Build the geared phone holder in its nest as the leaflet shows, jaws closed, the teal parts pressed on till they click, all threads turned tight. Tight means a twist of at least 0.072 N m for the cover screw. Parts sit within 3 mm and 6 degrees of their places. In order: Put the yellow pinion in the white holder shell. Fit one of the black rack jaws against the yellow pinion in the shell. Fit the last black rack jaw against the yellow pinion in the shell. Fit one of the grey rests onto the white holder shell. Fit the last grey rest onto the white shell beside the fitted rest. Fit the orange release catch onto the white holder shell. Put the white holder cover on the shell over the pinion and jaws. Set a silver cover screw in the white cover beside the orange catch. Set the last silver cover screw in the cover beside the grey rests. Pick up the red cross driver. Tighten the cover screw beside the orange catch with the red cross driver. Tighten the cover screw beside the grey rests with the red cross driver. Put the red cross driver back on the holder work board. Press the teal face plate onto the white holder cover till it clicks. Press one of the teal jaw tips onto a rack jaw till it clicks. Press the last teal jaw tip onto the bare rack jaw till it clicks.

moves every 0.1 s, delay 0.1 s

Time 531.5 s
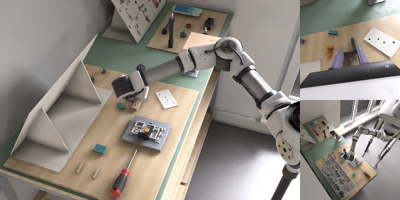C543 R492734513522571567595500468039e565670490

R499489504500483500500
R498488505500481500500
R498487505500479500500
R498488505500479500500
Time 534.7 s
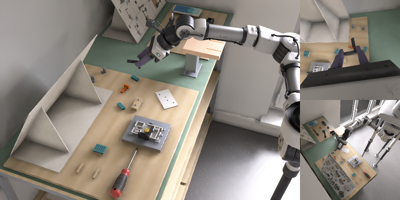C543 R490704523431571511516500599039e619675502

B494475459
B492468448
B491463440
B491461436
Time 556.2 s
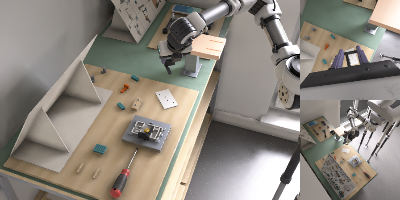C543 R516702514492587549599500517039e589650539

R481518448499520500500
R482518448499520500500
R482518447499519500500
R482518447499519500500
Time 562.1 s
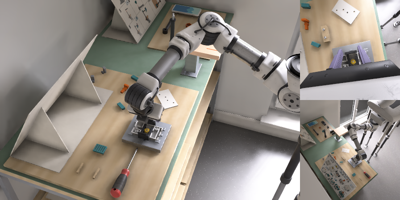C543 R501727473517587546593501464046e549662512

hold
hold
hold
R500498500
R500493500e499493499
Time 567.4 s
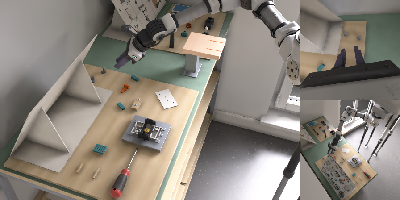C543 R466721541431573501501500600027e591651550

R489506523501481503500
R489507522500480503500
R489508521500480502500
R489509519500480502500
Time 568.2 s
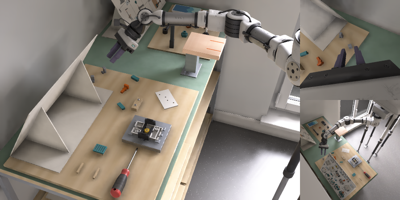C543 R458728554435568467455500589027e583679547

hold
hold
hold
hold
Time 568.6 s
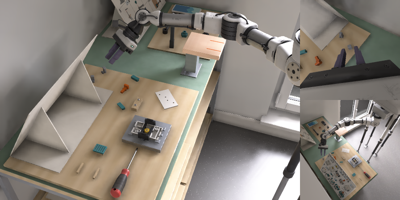C543 R457729554436568465452500588027e579681545

hold
R500500500
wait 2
R497505498500498500500
R493510495500496500500
R489515491500494500500
R487516490500495500500
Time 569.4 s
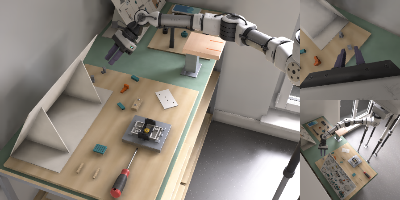C543 R456730553436568463450500587027e577682544

R489515492500496500500
R492510495
R496505497
hold
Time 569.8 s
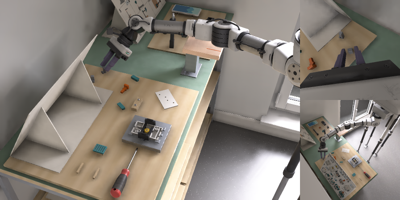C543 R451736550439568459445500583027e569685538

hold
hold
R500500500500500500473
hold
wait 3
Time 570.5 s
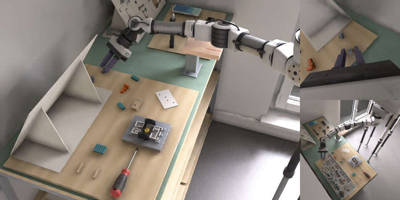C543 R451736549439568460445500584020e569685538

hold
hold
hold
R500495500
R501490498500501500500
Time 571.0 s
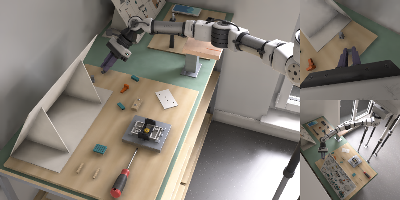C543 R451736549439568460445500584013e569685538

R507489488500504500500
R515492475500507500500
R523493462500510500500
R527493454500512500500
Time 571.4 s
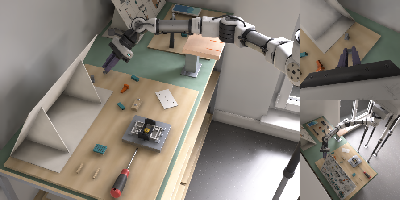C543 R455733543436568464451500587013e577683544

R529492450499513500500
R528493450499512500500
R527494453499511500500
R526495456499510499500e505458500
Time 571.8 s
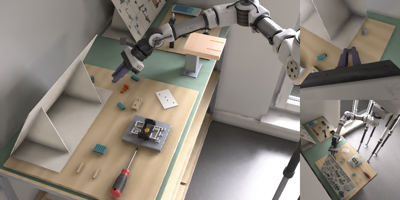C543 R465730524430568477468499595013e592669552

R526495457498510499500e509488502
R527495455499512499500e512517505
R528494453499513500500
R528492452500514500500
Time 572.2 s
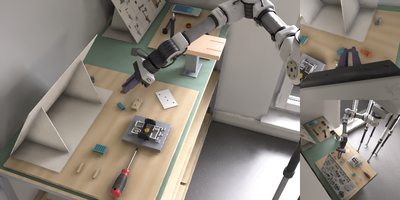C543 R476728507428568487483500598013e595661553

R528491451500514500500
R529492450500514500500e480515493
R530493451500514500500e470504489
R530493451500514500500e462504485
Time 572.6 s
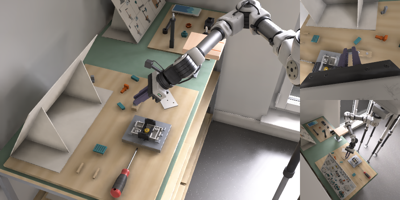C543 R488724487426568501502500600013e593671552

R530495451500514500500e454511478
R530494452500514500500e449513472
R529497453500514499500e444510465
R527505456500514499500e442501460
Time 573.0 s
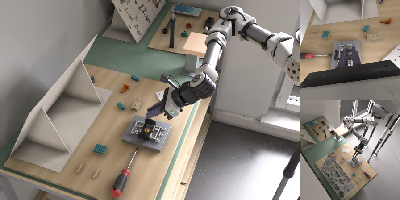C543 R500721468427567515521500598013e577674545

R522513464500512499500e447486458
R513519479501508499500e463480468
R505518492500505499500e480483481
R501512499
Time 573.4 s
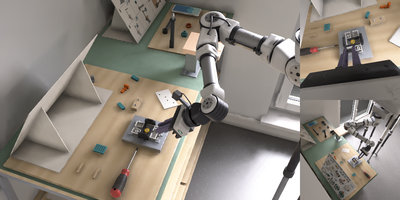C543 R507727456431567526535499594013e555670528

hold
hold
hold
hold
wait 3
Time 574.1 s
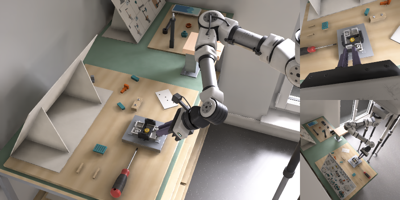C543 R507728456431568526536500593013e555670528

R501502499e497493496
R501504499501500499500e495490495
R500504499e495488495
R500504500e497492497
R500503500e498494498
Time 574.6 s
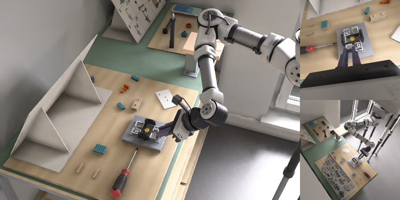C543 R508729455432568527536499593013e554667527

R500503500
R500500500
hold
hold
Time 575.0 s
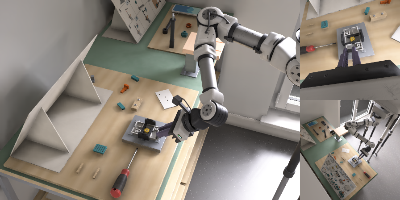C543 R508729455432568527536499593013e553665526

hold
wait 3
R500501501
hold
hold
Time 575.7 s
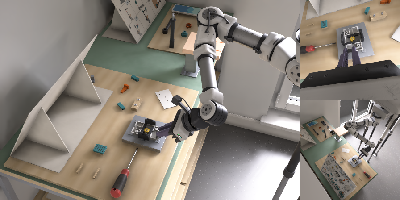C543 R508729456432568527536499593013e553665526

R499501501
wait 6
R500501499
hold
hold
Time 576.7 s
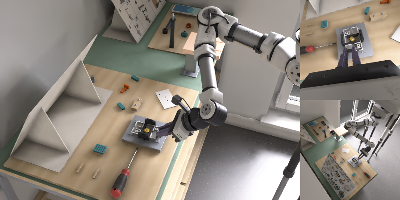C543 R507729456432568527536499593013e553665526

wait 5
R501501500
hold
hold
hold
R500501501
hold
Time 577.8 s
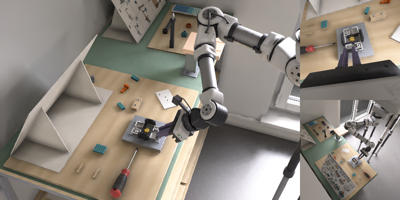C543 R508729456432568527536499593013e553665526

R499501501
hold
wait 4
R499501499
hold
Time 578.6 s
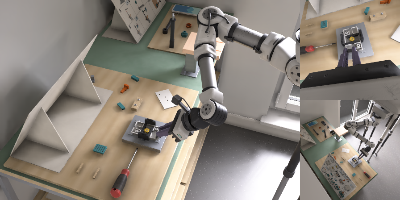C543 R507729456432568527536499593013e553665526

R499501498
hold
hold
hold
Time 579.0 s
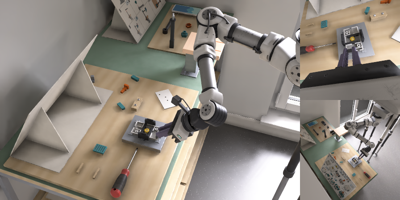C543 R507730455432568527536499593013e553665526

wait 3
R500501500
R500503500
R500504500
R500503500
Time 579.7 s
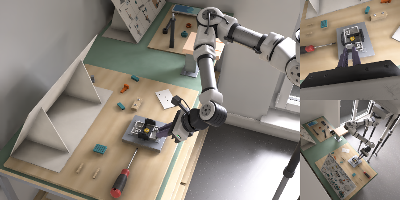C543 R507730455432568527536499593013e553666526

R500503500
R501503501
hold
hold
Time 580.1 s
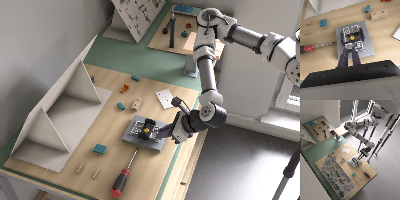C543 R507731455432568527536499593013e553666526

R500500500
hold
R500500500500500500510
R500500500500500500503
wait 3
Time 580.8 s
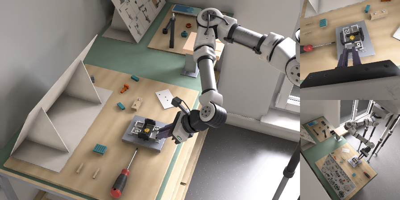C543 R507731456432568527536499593016e553666526

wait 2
R500491500
R499481501
R492477511500498500500
R483480522500496500509
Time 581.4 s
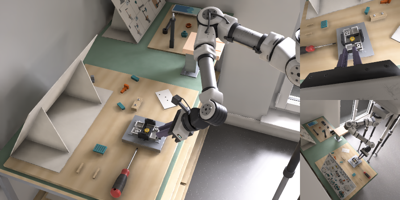C543 R507727456432568527535499593016e555663528

R474487536500494501500
R469494543500493501500e541483533
R467499547500493500500e540486528
R466501547500493500500e537490524
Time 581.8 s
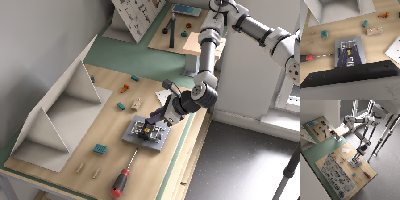C543 R497722470430568521528499596023e570656540

R466502547499493500500e533493519
R466503547499493501500e529495516
R466502547500493501500e523495511
R466502547500493500500e516495507
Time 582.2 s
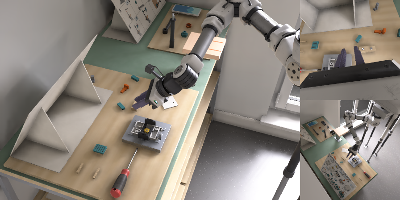C543 R483723489428568514519500598025e581653546

R467503547500493500500e511494504
R467502547500493501500e507493502
R467503547500493501500e501493499
R466502547500493500500e494490495
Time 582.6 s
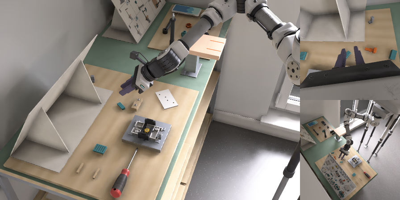C543 R470725508427568507509499600025e584651547

R466502546500493500500e487486491
R467503544499494500500
R468503542500494500500e480492487
R469503538500495501500e485513494
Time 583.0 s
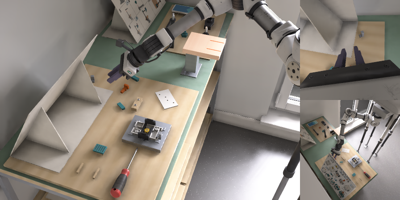C543 R457726527427568500500500600025e577646543

R475506527500496501500e489525499
R482508516e493527501
R490506506e494515499
R496503501
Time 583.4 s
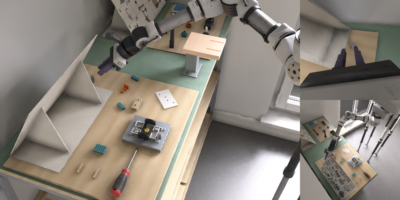C543 R448728536427568496495500600025e574655543

R499501500501499500500
hold
R501500500500500500500
hold
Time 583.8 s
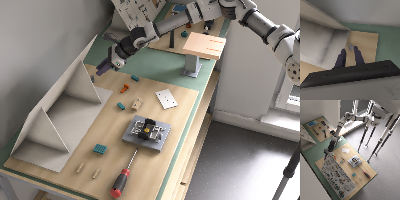C543 R447729537427568496494500600025e574655543

R500500499
hold
hold
hold
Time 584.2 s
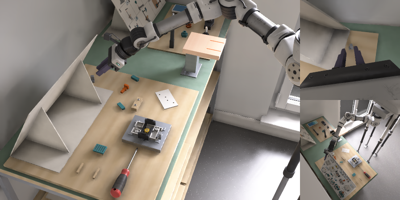C543 R447729536427568496494500600025e574655542

hold
R496504501500499500500
R490509501
R485514501500498500500
R483516501500498500500
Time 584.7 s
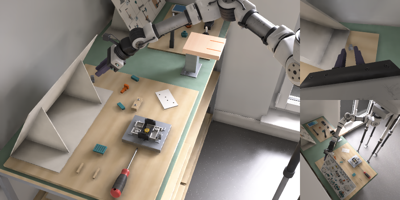C543 R445730536427568495493500600025e572658542

R485514501
R489510500
R494505500
hold
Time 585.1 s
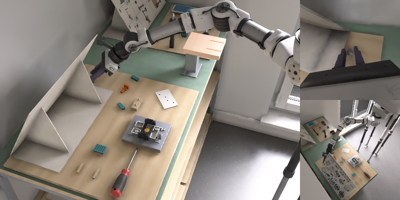C543 R440736537427568493491500600025e568667539

hold
hold
R501500500500500500475
hold
R500500500
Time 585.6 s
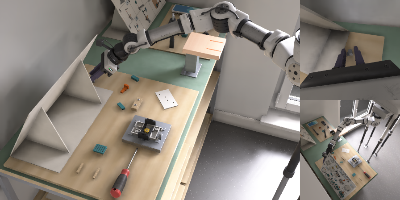C543 R439736537427568494492500600025e567667539

hold
hold
hold
hold
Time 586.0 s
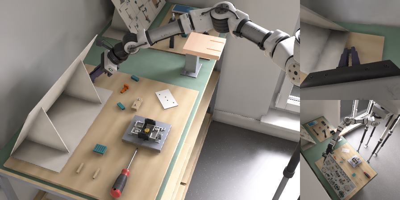C543 R439736537427568494492500600010e567667539

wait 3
R500495500
R500490500
R503489502500505500500
R507493504500511500500
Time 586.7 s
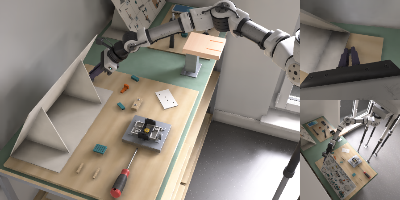C543 R439734537427568495494500600010e568664539

R511495505500516500500e499463495
R512496506500518499500e502475497
R513496507499519499500e504488501
R513495509499520500500e506494503
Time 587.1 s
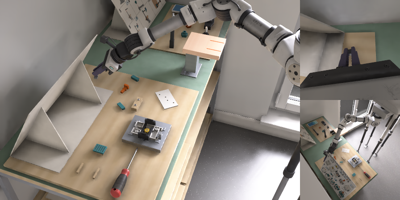C543 R444732540428568513517500599010e568653538

R514493509500521500500
R514493509500521500500
R514493508500521500500
R514495508500521500500
